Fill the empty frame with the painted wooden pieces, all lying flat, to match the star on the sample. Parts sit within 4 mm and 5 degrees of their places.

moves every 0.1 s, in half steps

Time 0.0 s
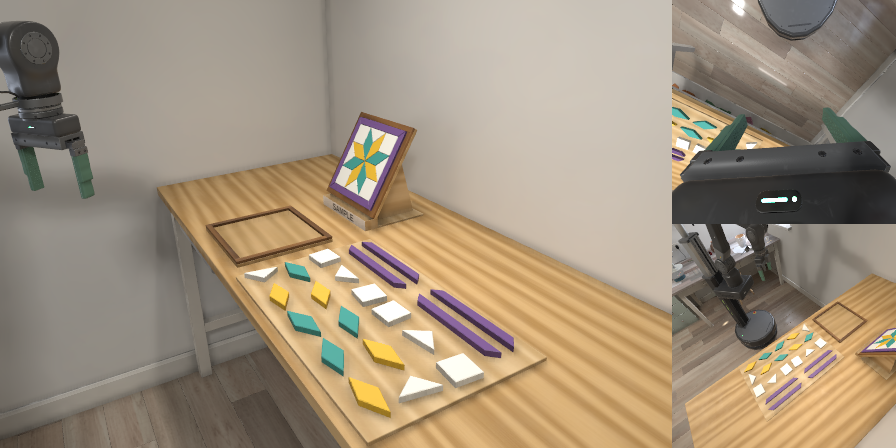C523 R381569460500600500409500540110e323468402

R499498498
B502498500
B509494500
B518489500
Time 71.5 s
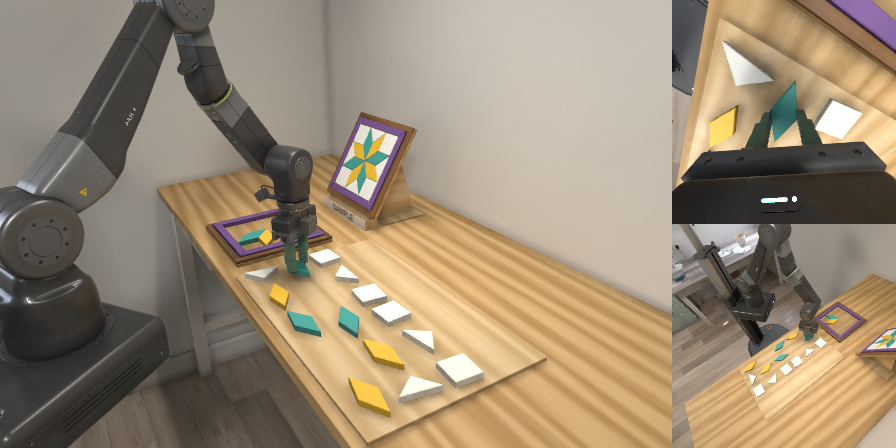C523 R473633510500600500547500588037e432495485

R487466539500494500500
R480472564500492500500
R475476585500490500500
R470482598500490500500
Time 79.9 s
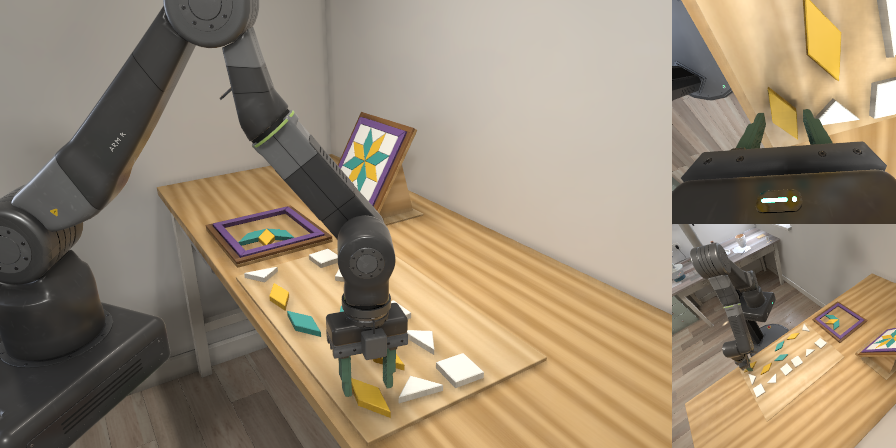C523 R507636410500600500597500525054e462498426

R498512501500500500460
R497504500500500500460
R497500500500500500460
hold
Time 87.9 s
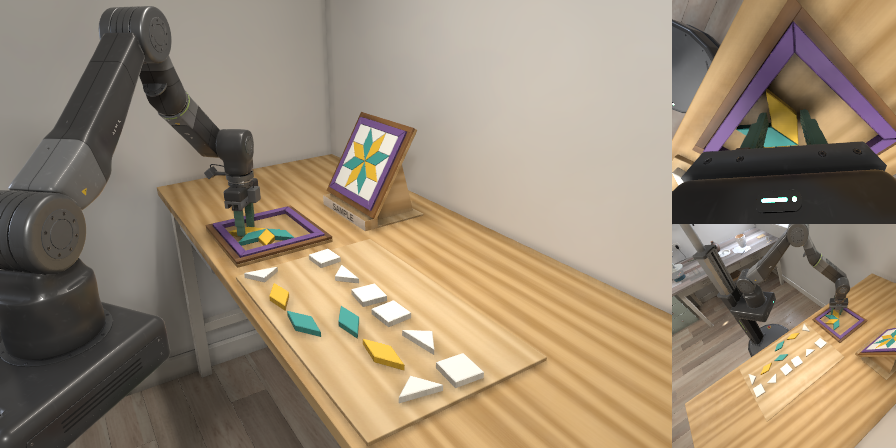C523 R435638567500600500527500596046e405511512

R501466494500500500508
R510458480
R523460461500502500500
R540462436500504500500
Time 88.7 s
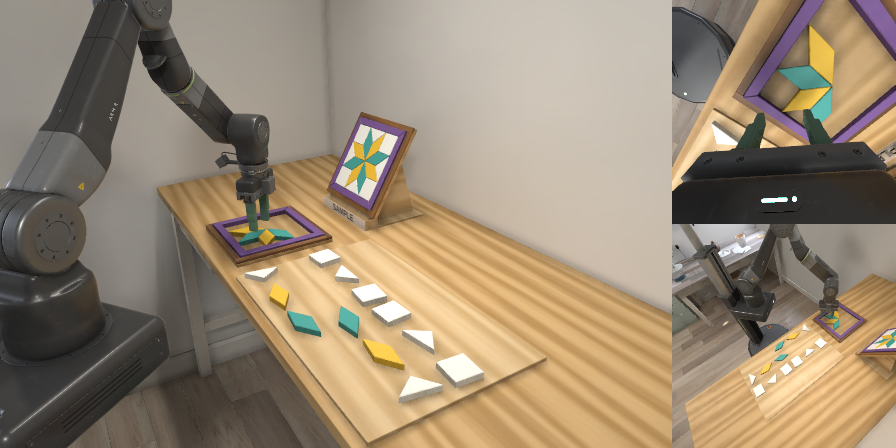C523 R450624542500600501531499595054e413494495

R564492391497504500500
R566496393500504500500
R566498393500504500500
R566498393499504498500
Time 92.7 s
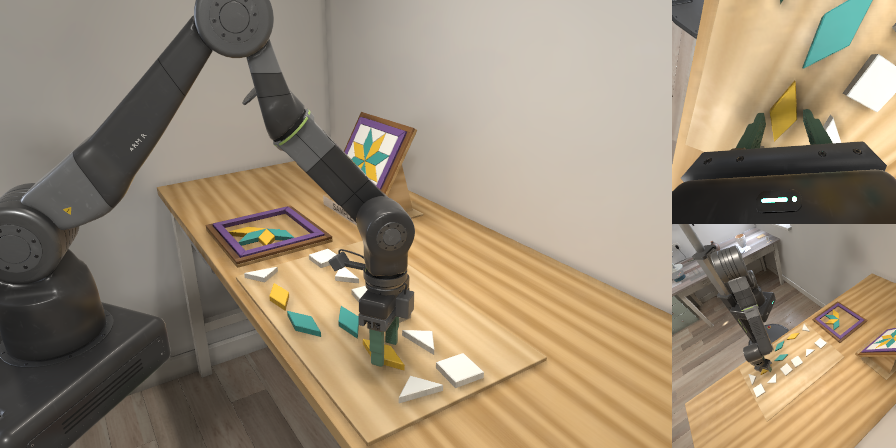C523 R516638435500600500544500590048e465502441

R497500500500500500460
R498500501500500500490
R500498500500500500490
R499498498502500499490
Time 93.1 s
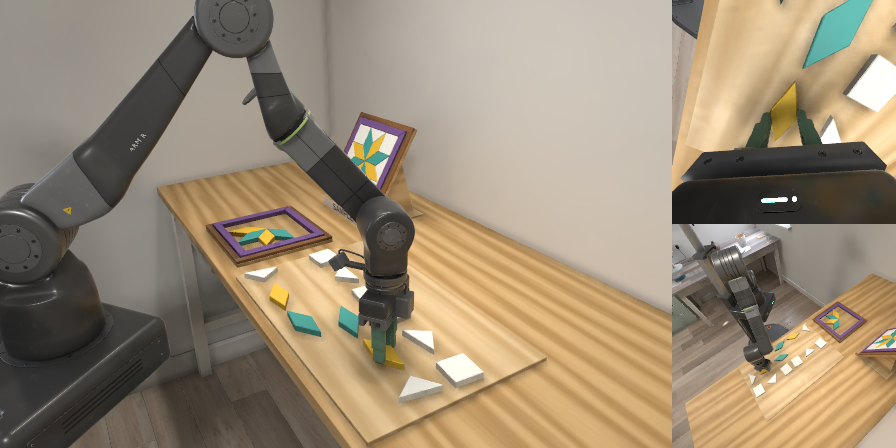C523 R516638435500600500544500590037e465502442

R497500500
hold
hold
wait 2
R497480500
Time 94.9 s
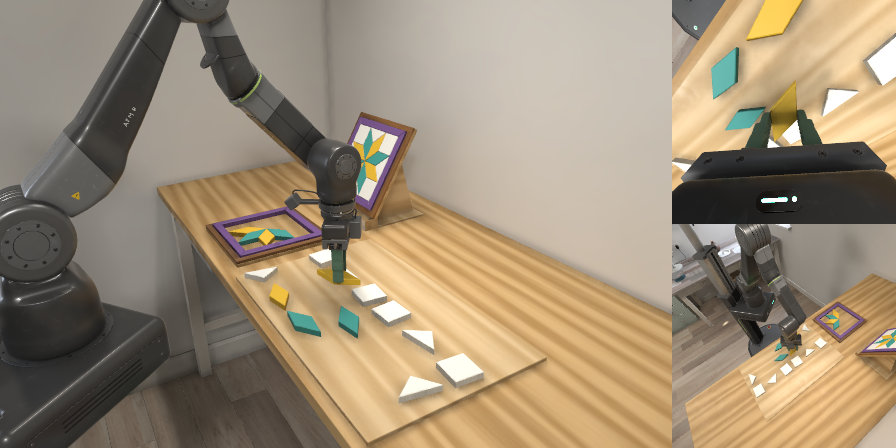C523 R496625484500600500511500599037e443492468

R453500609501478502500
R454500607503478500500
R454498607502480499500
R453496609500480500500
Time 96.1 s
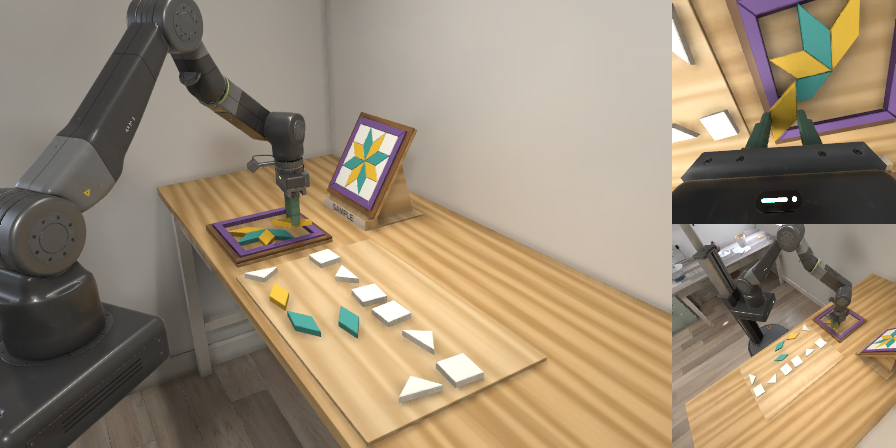C523 R467626557500600500463500593037e422507503

R466514579502480499500
R476518555501484502500
R485520533501488502500
R493518515
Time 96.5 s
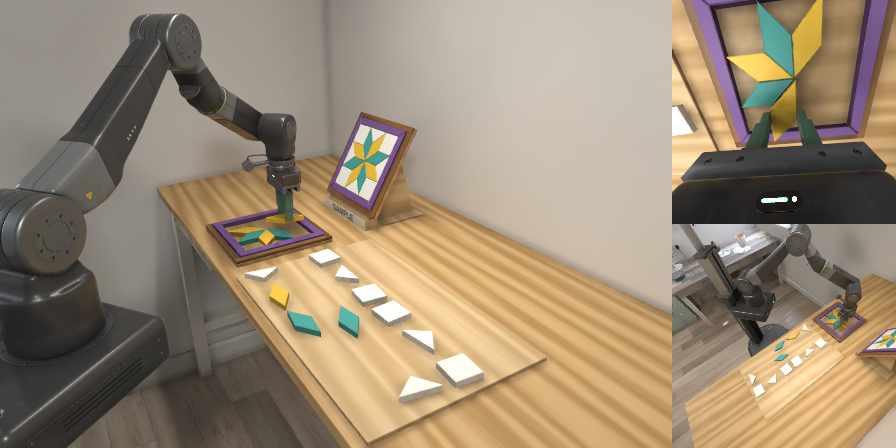C523 R461630570500600500452500587037e419515510

R498516504
R499510498
R499504498
R499500498
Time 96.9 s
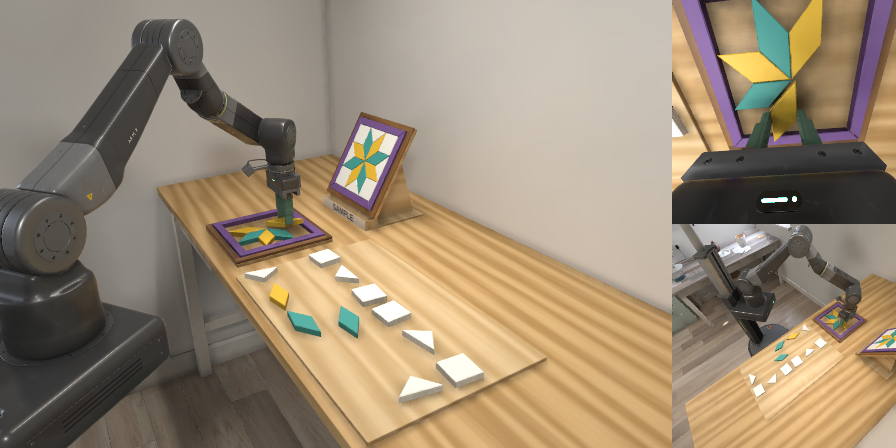C523 R461633571500600500451500587037e419516512

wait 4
R500498497
hold
hold
hold
R499500498
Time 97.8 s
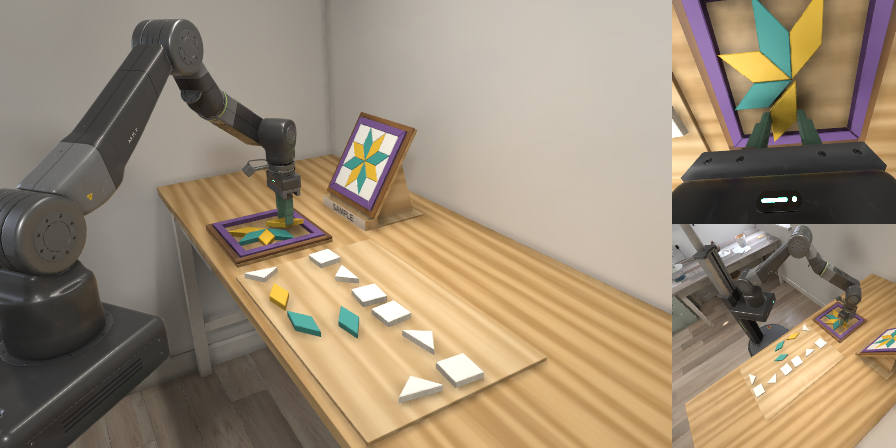C523 R461633571500600500451500587037e419516512

R499502498
R499506498
R499508498
R499510498
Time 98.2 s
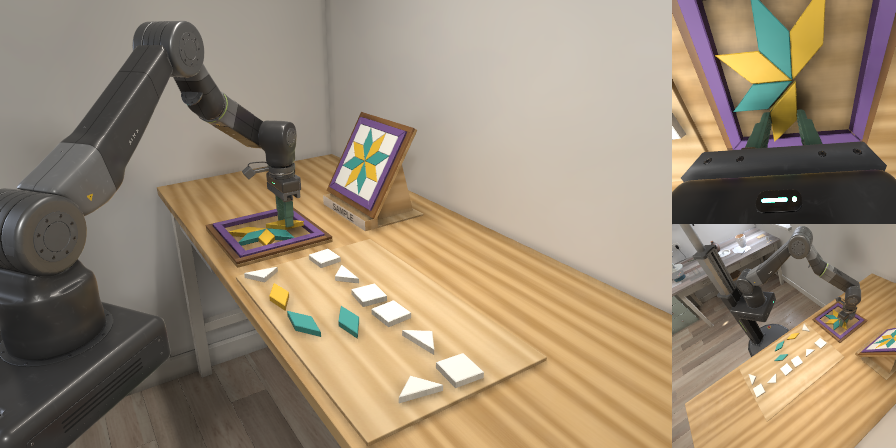C523 R461635571500600500451500587037e419517512

R500508497
R502508496
R502508493
R501506494
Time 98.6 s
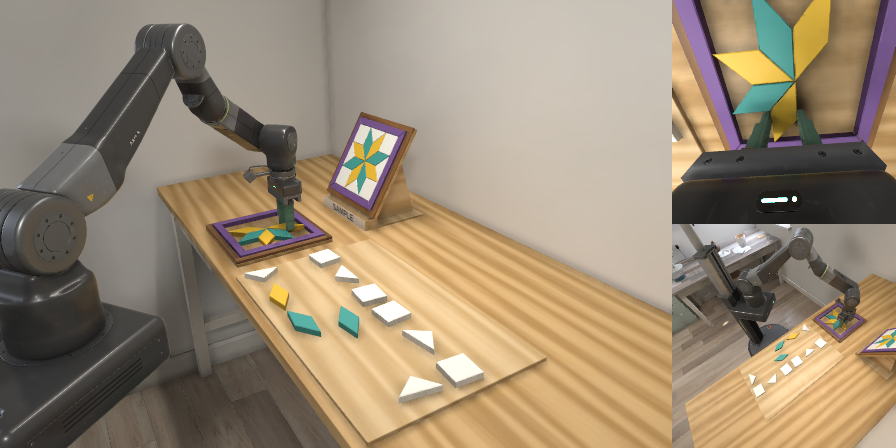C523 R461637570500600500451500587037e420519512

R500504497
hold
hold
R499500498500500500510
R499500498500500500509
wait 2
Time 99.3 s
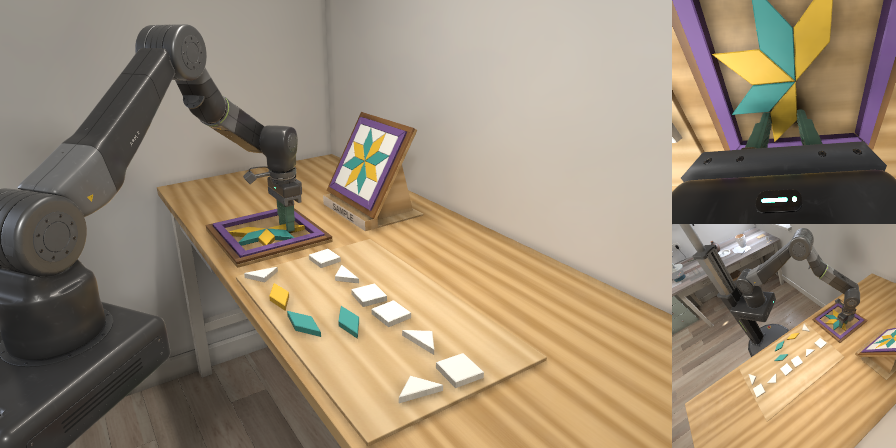C523 R461638570500600500451500587037e420519513

hold
hold
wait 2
R499482498
R501466494500498500508
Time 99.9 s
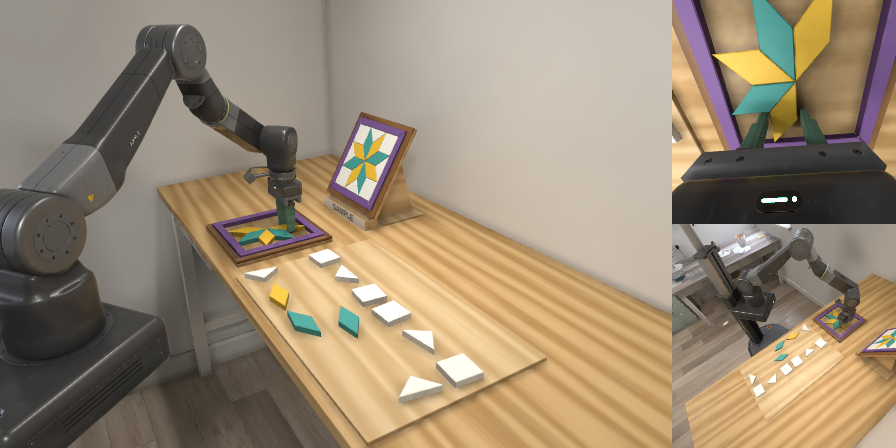C523 R461637570500600500451500587046e420518512

R504458478500490500500
R507460455500480500500
R511462427500470500500
R515466405500464500500
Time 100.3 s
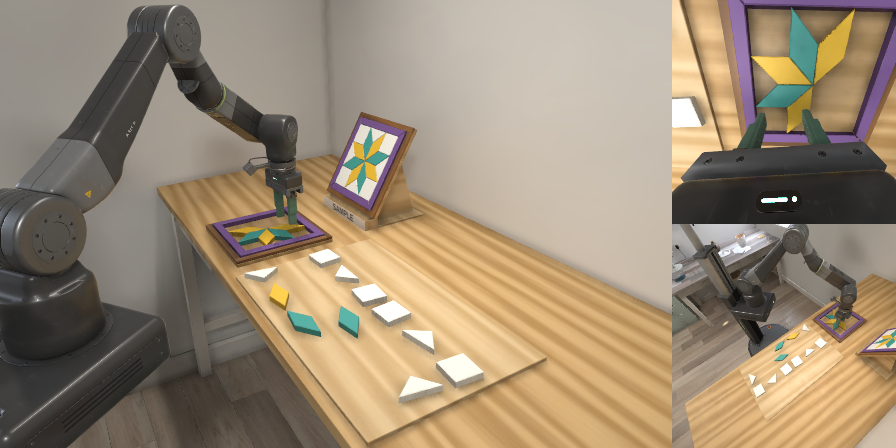C523 R463628561500600500439500579054e420509505

R516470389500460500500
R517476381500458500500
R521484379500458500500
R521492379499460498500
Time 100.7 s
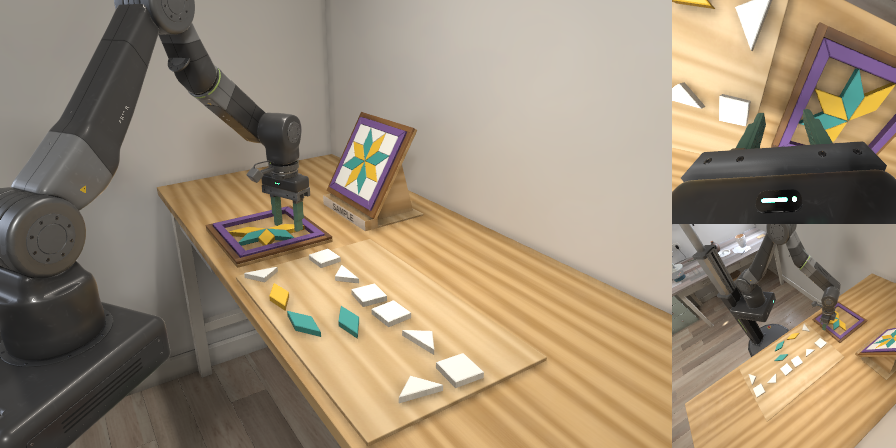C523 R467623536500600501418499557054e423496492

R518496378499460498500
R518496378500458500500
R519498377498458501500
R521500379497460500500
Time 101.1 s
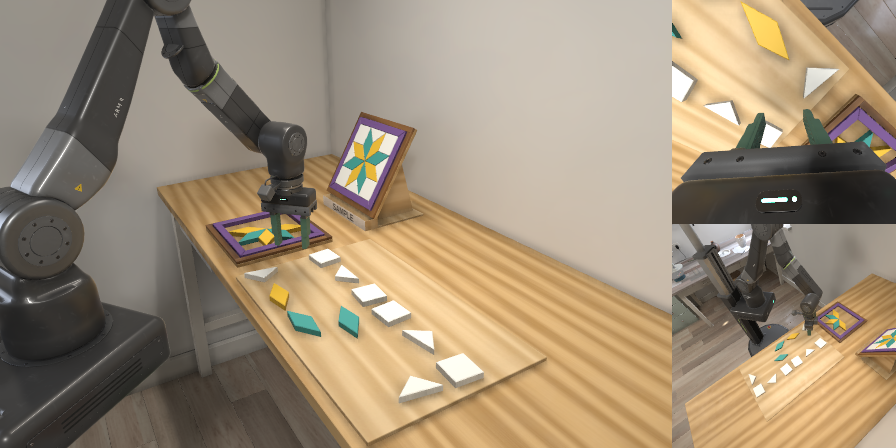C523 R471623512500600501405499532054e427488479

R519500380499460498500
R518502378499458498500
R518508378499458498500
R517514381500460500500
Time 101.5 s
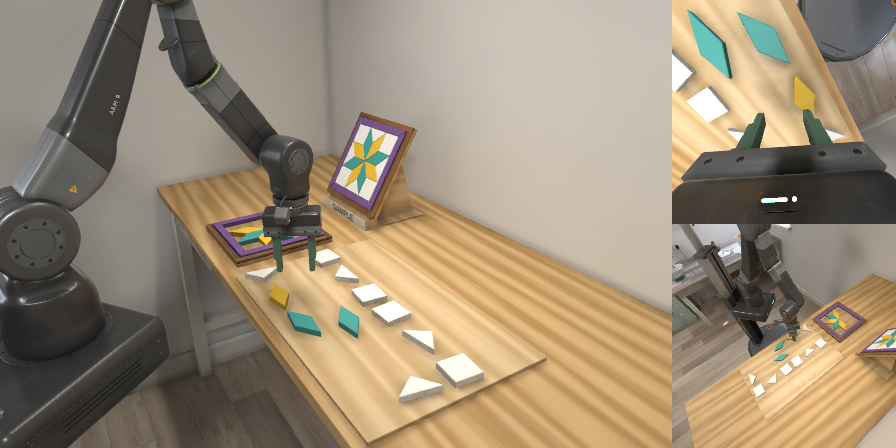C523 R476624482500600501400500497054e432485467

R517518394498460501500
R514522411497460500500
R509528437499468498500
R502528459499478498500
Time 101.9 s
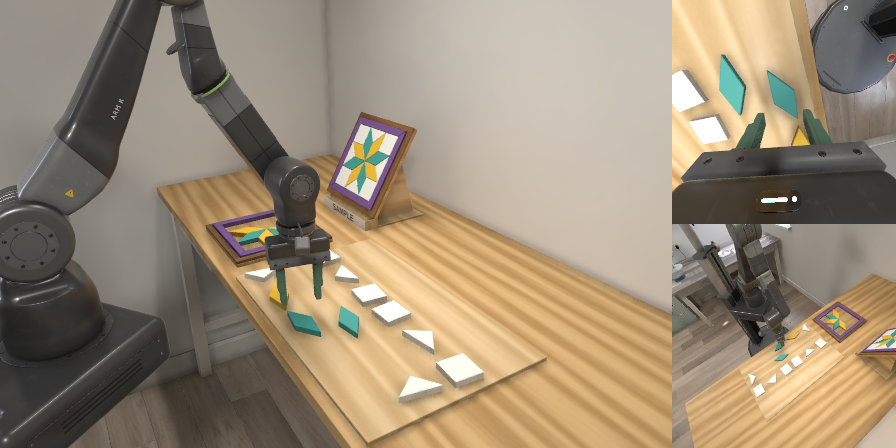C523 R479629463500600501405500470054e440486459

R500524480499488498500
R501516494
R500510500
R498506501
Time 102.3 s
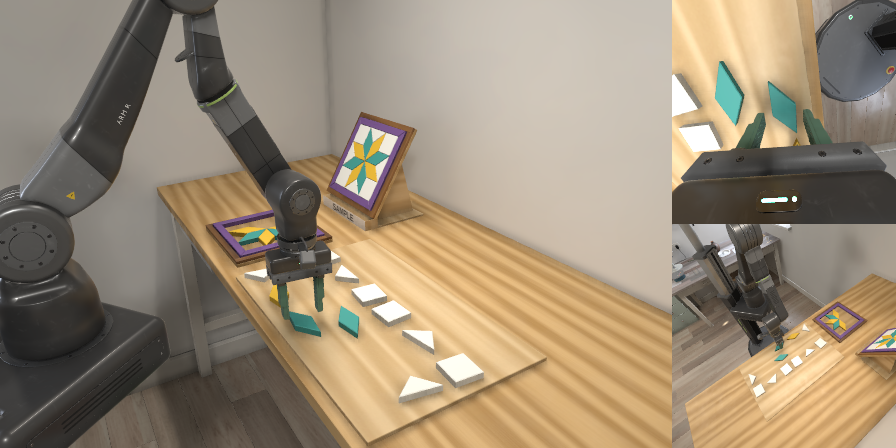C523 R479633460500600500407500464054e444489459

hold
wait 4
R497498500
R496498501
hold
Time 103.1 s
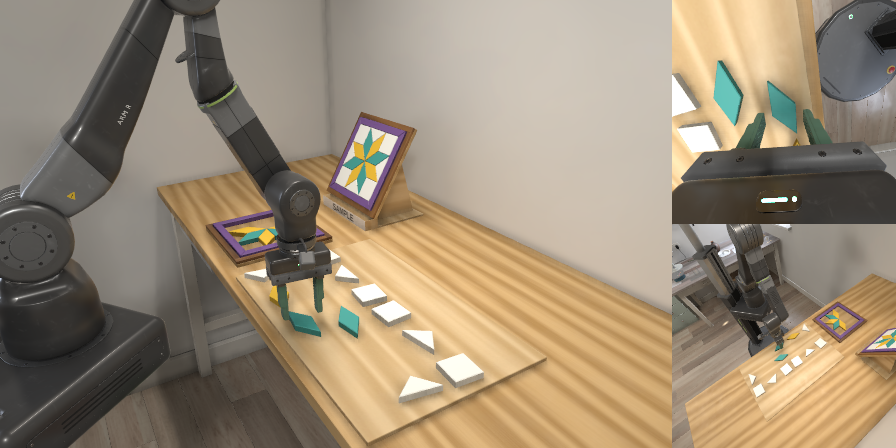C523 R479634460500600500406500465054e444489460

hold
hold
R497510500
R497522500
R497520500
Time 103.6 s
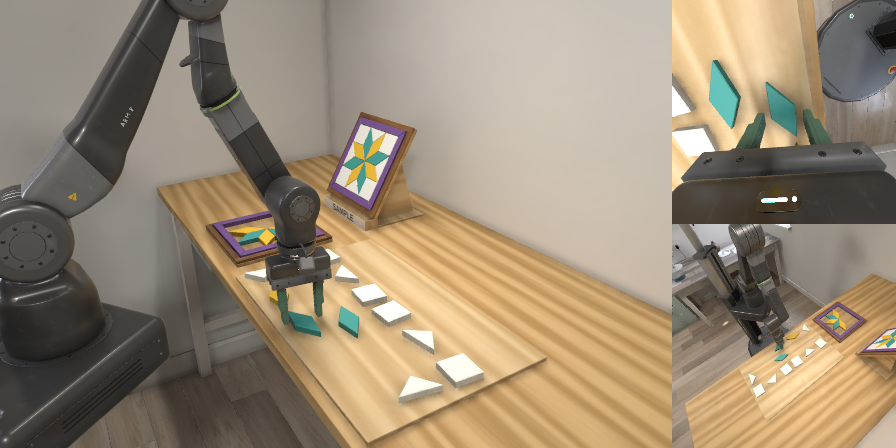C523 R479637460500600500406500465054e446491461

R497510500500500500460
R497502500500500500460
R497500500500500500460
R497500500500500500460
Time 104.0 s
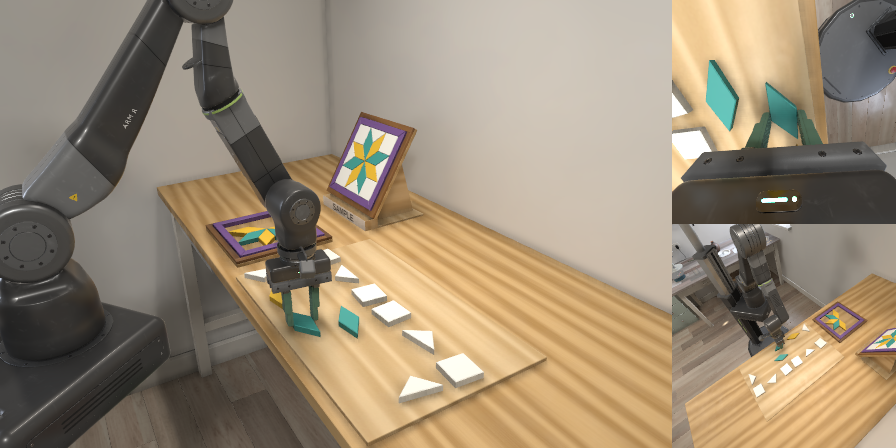C523 R479638461500600500406500465037e447492461

R497498500500500500490
R497498500500500500490
R499500498500500500490
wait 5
R498480501
R498460504
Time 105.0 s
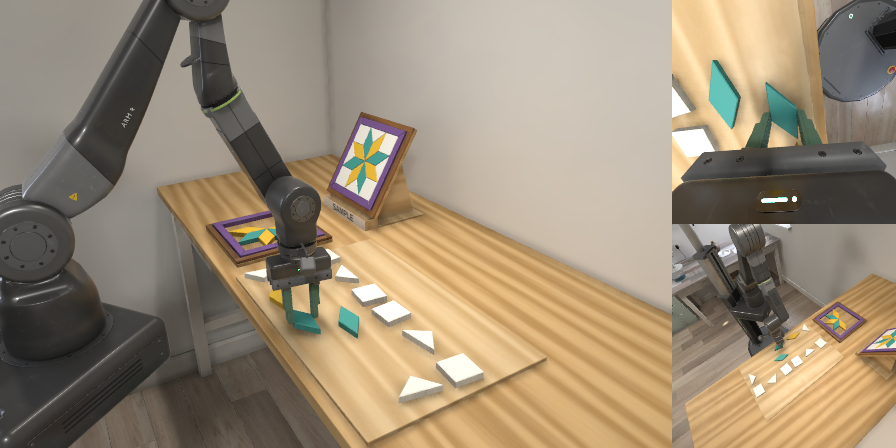C523 R479635461500600500406500465037e446491461

R490458520
R482466540500498500500
R474472566500496500500
R468474588500496500500
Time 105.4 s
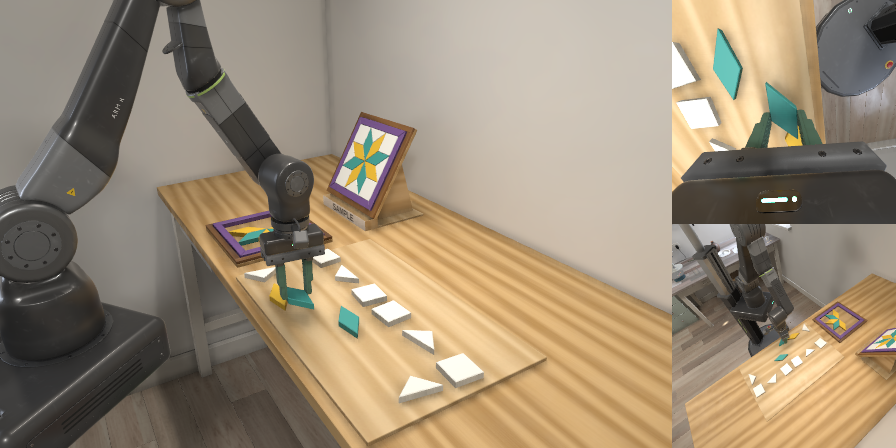C523 R475628472500600500407500463037e437486463

R462480604500496500500
R461486613502496499500
R458492615503496500500
R458496615501496502500
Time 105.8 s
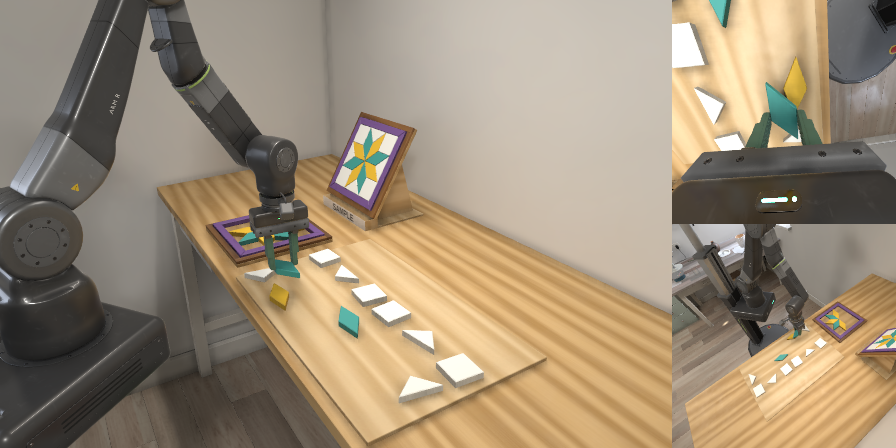C523 R466625496500600500408500460037e427485474

R458500612501496502500
R458500612501496502500
R459498614502496499500
R459500614502496499500
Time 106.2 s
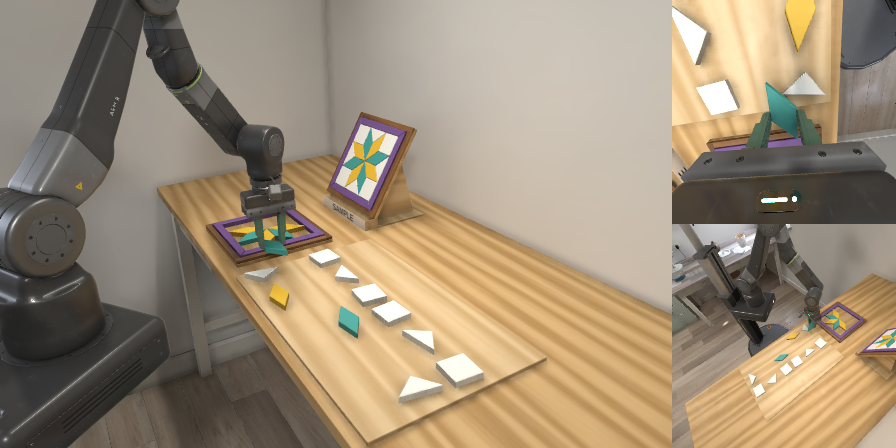C523 R458625522501600499409500458037e420489486

R459500614501496502500
R459500614501496502500
R458498612
R458498612502496499500
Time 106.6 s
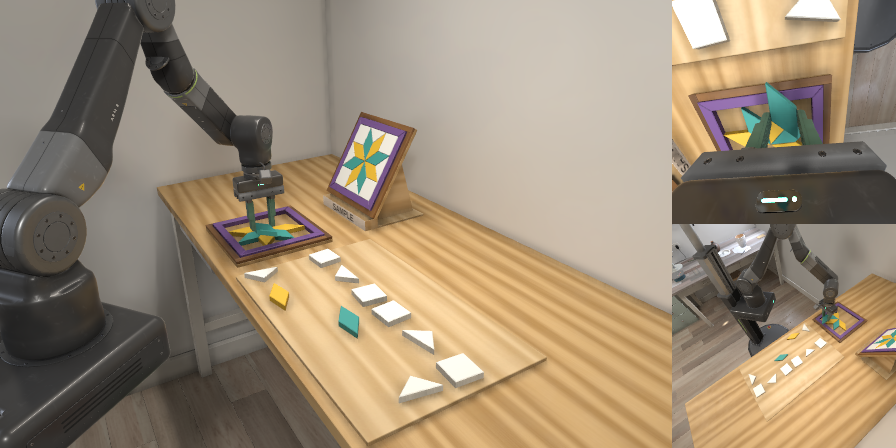C523 R449625547500600499410500455037e413496497

R459502614502494499500
R460508611501496502500
R465514597501496502500
R471516583
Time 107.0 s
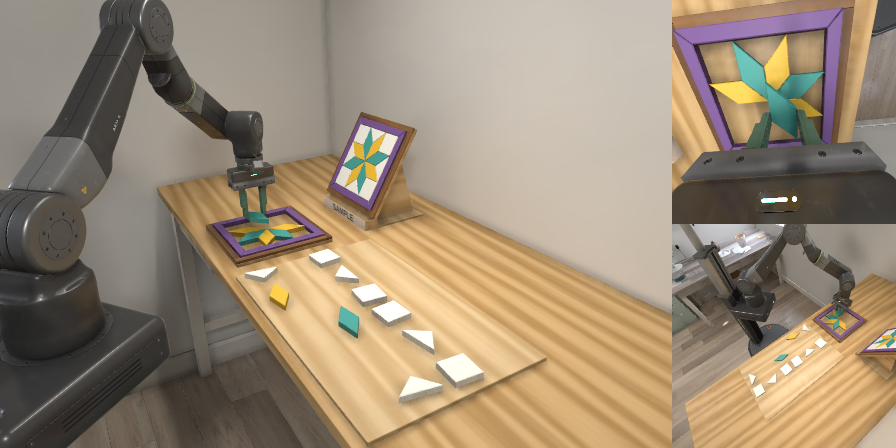C523 R441628570500600499412500452037e407506508

R478518558502498499500
R486520535502498499500
R495518516
R500514503
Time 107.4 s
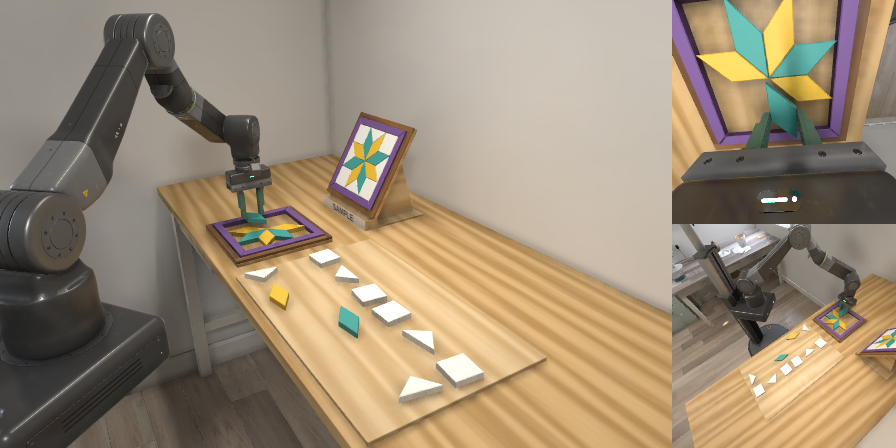C523 R438632578501600500413500451037e405514514

R500508497501500502500
R500504497
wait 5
R500498497
hold
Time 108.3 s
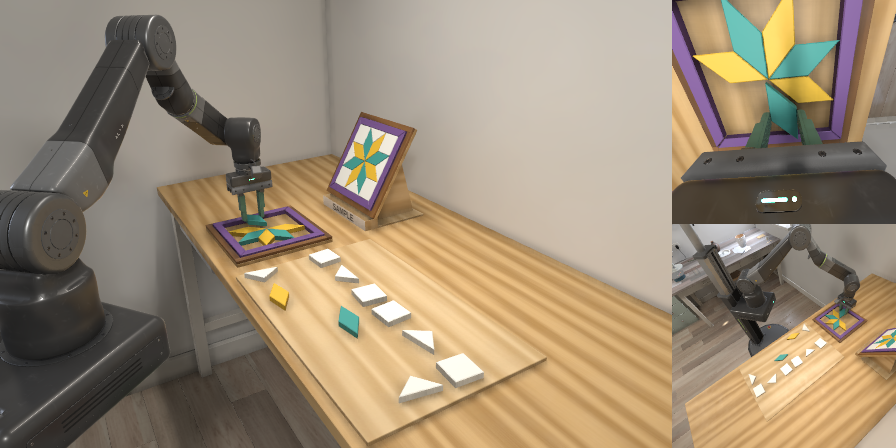C523 R438633578500600500413500451037e406514515

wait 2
R500500497
R502502499
R502506499500498500500
R500508497
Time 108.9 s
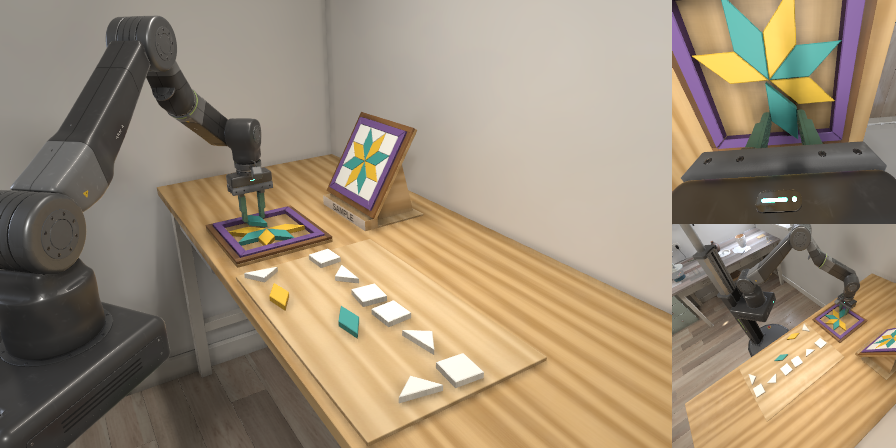C523 R438634577500600500413500451037e406515515

R500508497
R499508498
R498508497
R495508496
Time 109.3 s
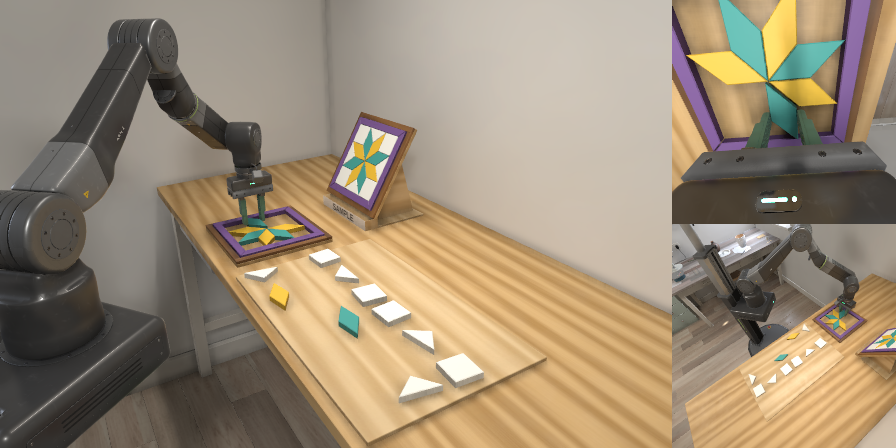C523 R438636577500600500413500451037e406516516

R495508496
hold
R500502497
R500500497
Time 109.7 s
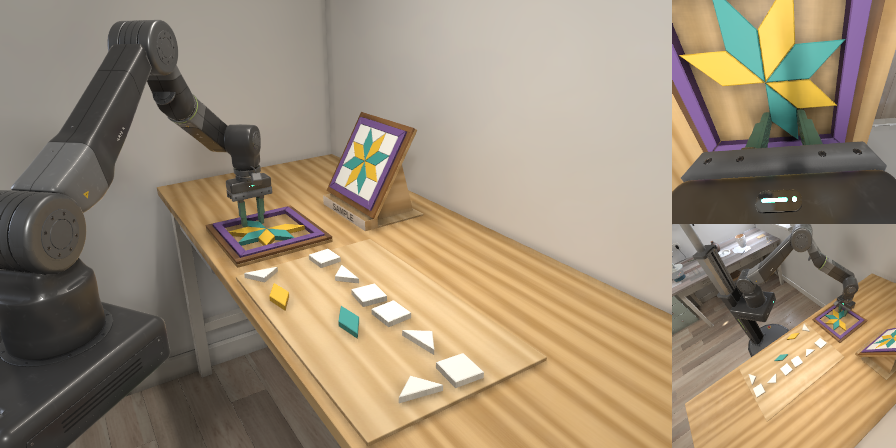C523 R438638577500600500413500451037e406517516

hold
hold
R499498498500500500510
R499498498500500500509
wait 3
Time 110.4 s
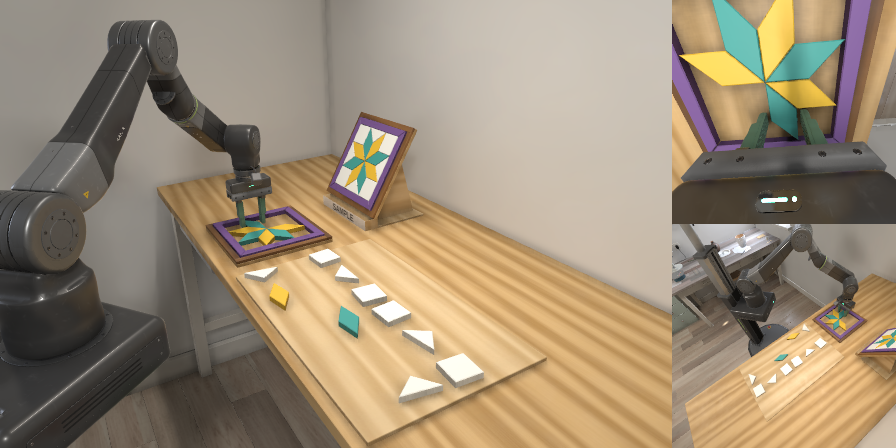C523 R438638577500600500413500451046e406517516

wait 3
R500484497
R501468494500502500508
R506460478500506500500
R514460458500508500500
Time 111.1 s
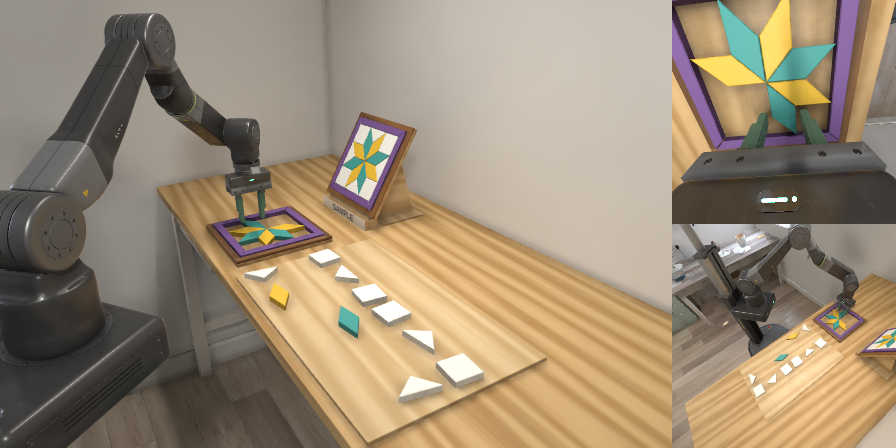C523 R438632575500600500412500452046e406512513

R521462430500512500500
R526466410500518500500
R531470396500520500500
R535476388500518500500
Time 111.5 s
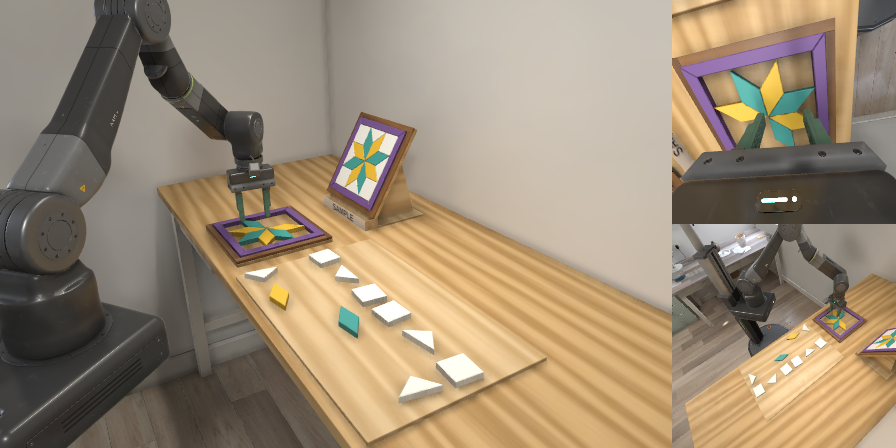C523 R444625557500600500407500463054e409500502

R535484385500518500500
R534490384500518500500
R534496384497518500500
R534498384497518500500
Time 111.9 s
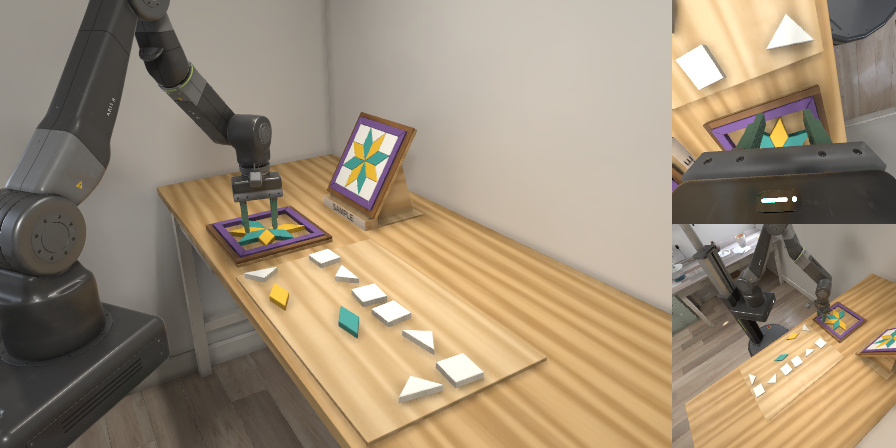C523 R451623532500600500403500476054e414490490

R535500385500520500500
R535502385500520500500
R534508384499518498500
R532514388499518498500
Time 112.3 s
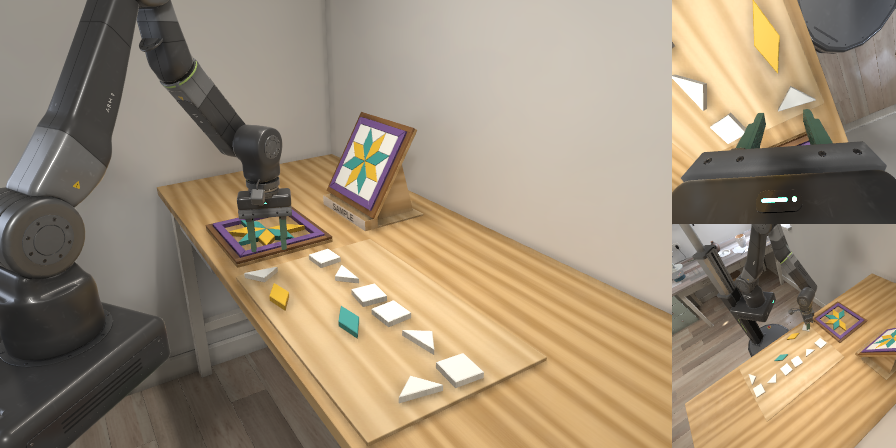C523 R459624506500600500400500491054e421485479

R530520399500518500500
R525524415500518500500
R517526438497514500500
R509526461497510500500
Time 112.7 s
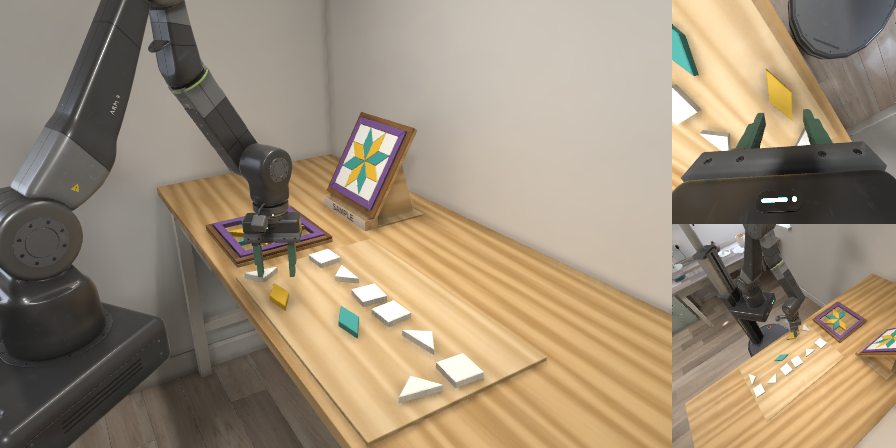C523 R465629488500600500400500504054e429486474

R503524480
R501518494
R499510498
R497504500
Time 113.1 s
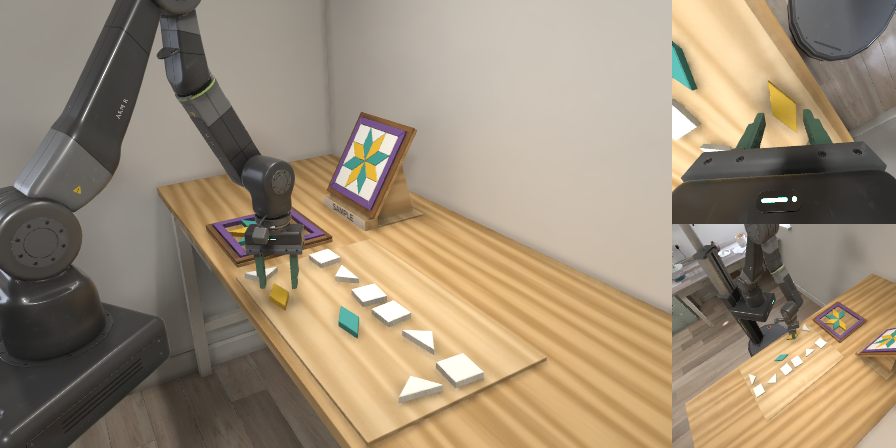C523 R465633486500600500400500506054e432489475

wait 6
R497500500
hold
hold
hold
R499510498
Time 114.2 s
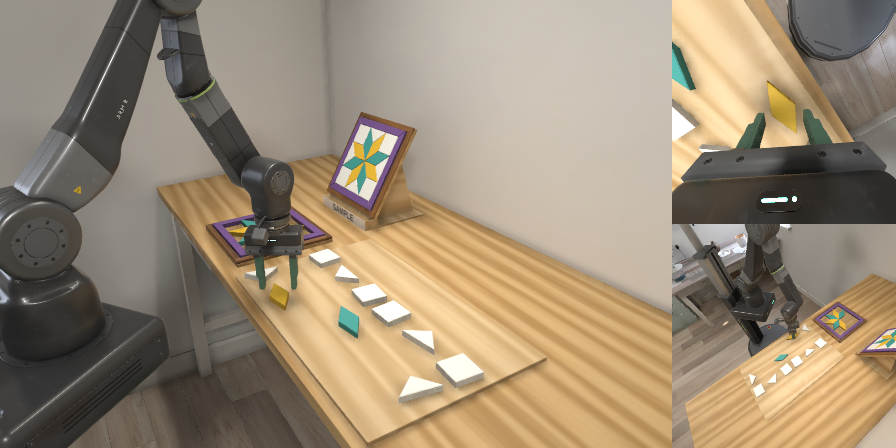C523 R465634486500600500400500506054e432489475

R497520500
R497518500
R499510498500500500460
R499504498502500499460
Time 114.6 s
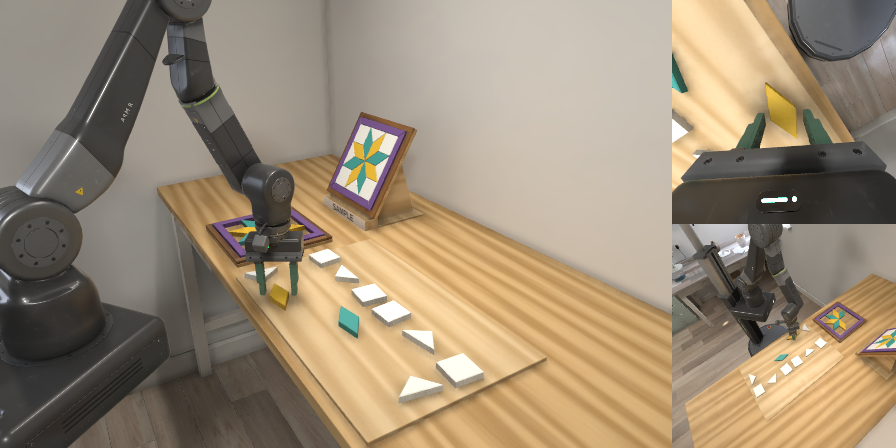C523 R465637486500600500400500506054e434492478

R499500498502500499460
hold
R497498500500500500460
R497498500500500500490
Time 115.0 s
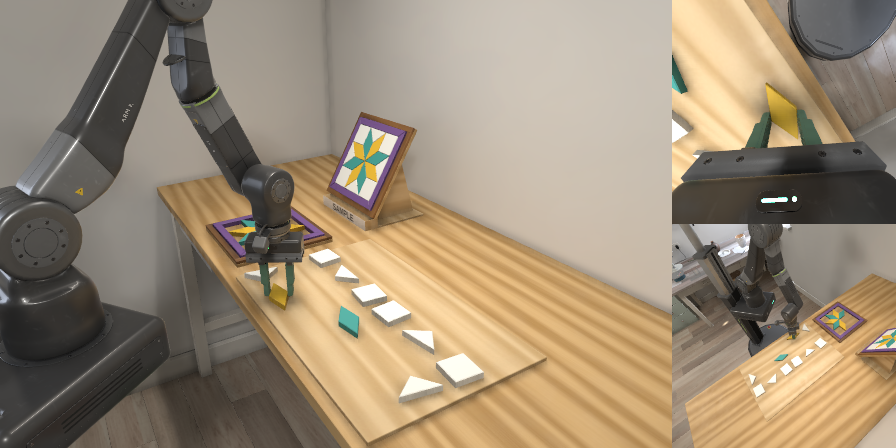C523 R465638486500600500400500506037e434492478

R499498498500500500490
R499500498500500500490
hold
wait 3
R497480500
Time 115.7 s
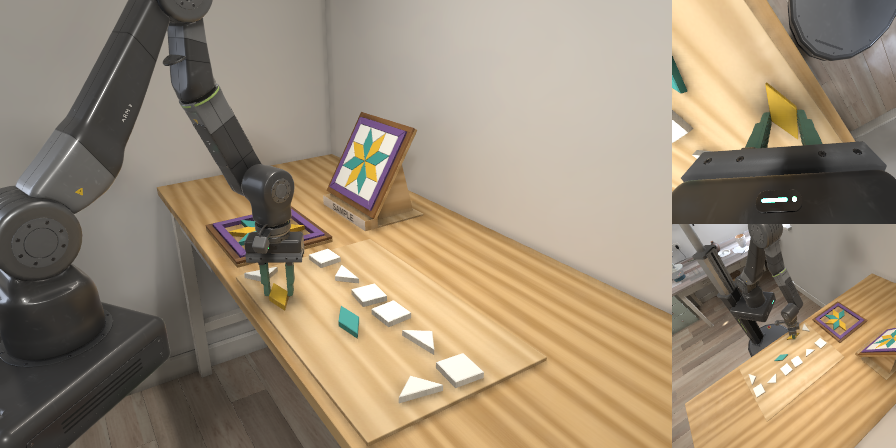C523 R465638486500600500400500506037e435492478

R497460502
R494458519500502500500
R491466541500504500500
R485472571500506500500
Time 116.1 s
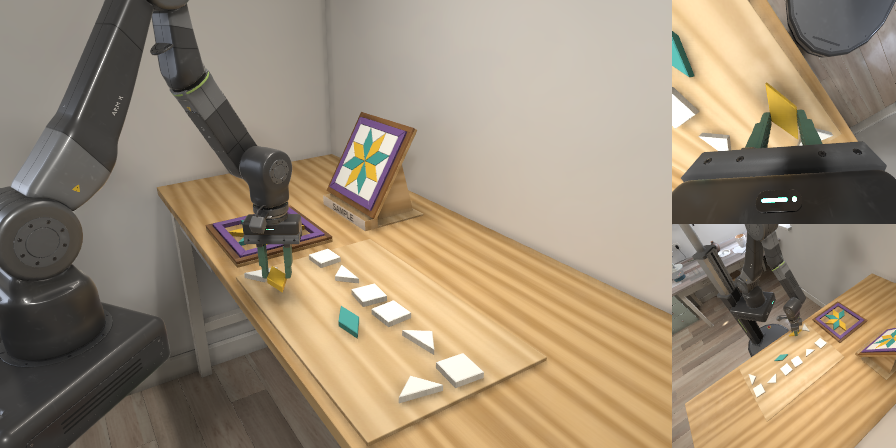C523 R464629492500600500400500508037e429487475

R481474593500506500500
R478480610500506500500
R476486616500506500500
R475492619500508500500
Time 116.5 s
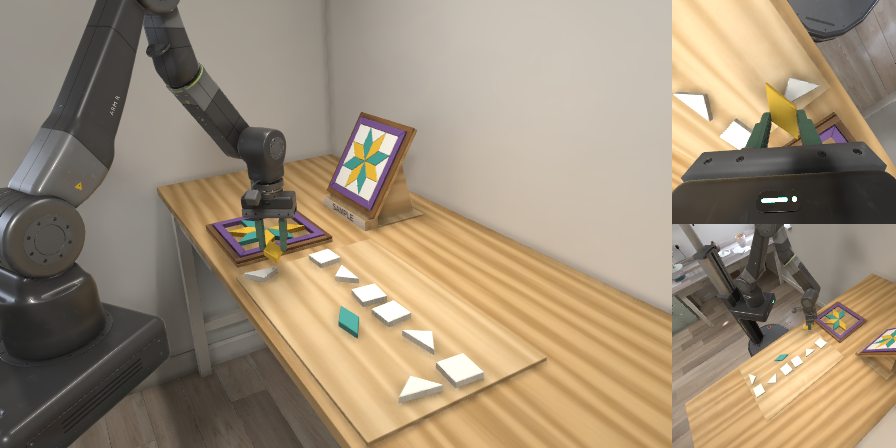C523 R459625517500600499401500513037e421488484

R475498619503508500500
R478500620503506500500
R477498618503506500500
R475498619500508500500
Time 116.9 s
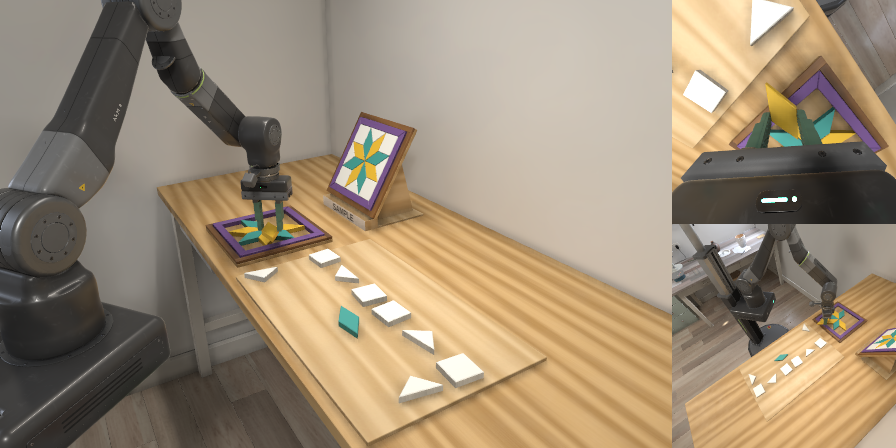C523 R454625543500600500402500518037e416496495

R475500619500508500500
R478504620503506500500
R478508615503506500500
R479512604500506500500
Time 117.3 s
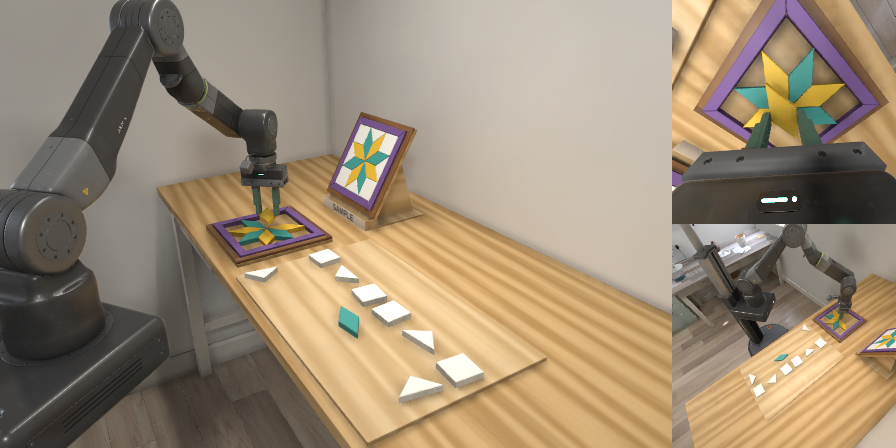C523 R450627570500600499403500523037e412507507

R482514587502506499500
R488518561503506500500
R493520537
R497518517500502500500
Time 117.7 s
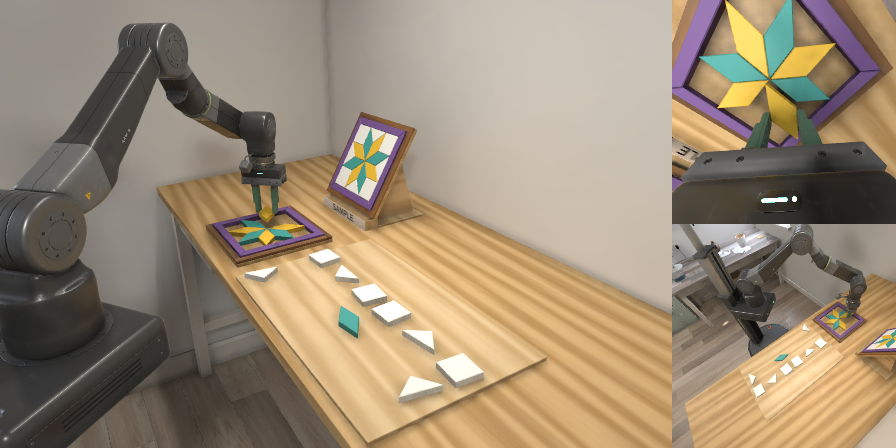C523 R447631582500600500404500527037e411518515

R499514506
R499508498
R500506497
hold
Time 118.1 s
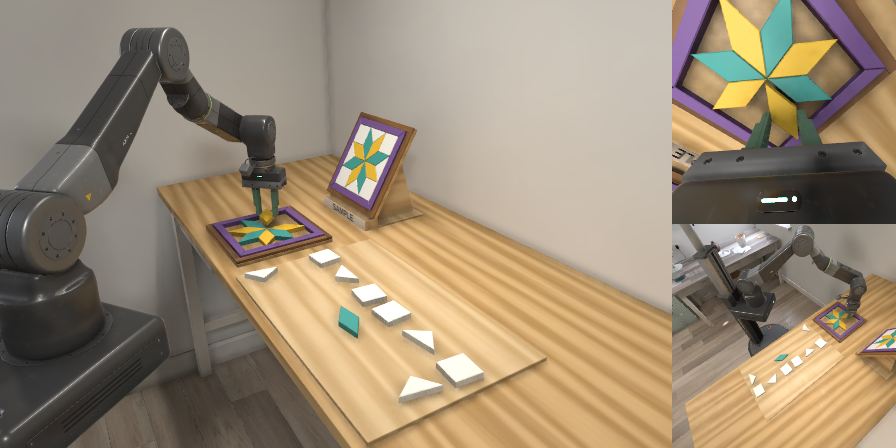C523 R447633582500600499404500527037e411520517

hold
hold
hold
hold
R500498497
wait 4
R500500497
R500504497
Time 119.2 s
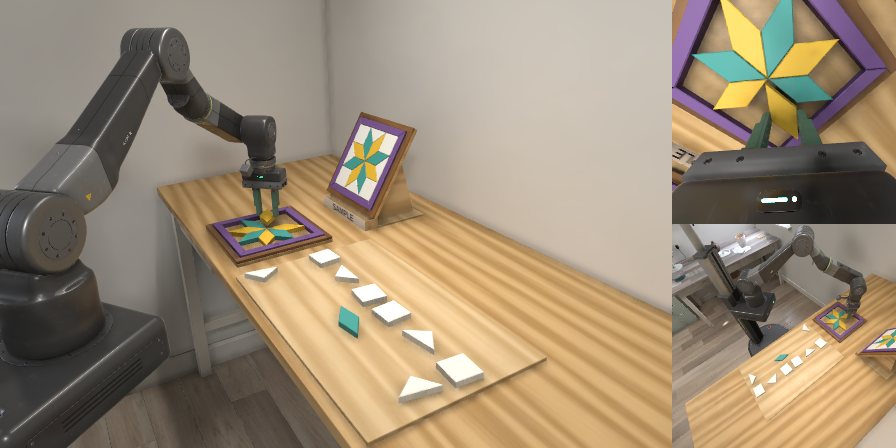C523 R448633582500600499404500527037e411520517

R500508497
R499510498
R499510498
R498508497
